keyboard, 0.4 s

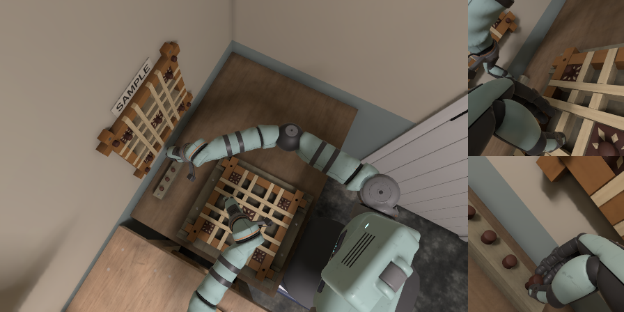R -205 1041 293, -5 100 1, -93 -5 37, 9, tips 13 26 104, 18 50 105, 3 46 105. L 3 1011 112, 0 100 6, 52 5 -85, 23, tips 13 -21 104, 18 -57 106, 3 -57 105. Base. Camera 1091, 0 96 28, 100 0 0

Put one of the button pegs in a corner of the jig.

R> d32 r35 s4 x9 L> a93 f1 w6 k1 q7
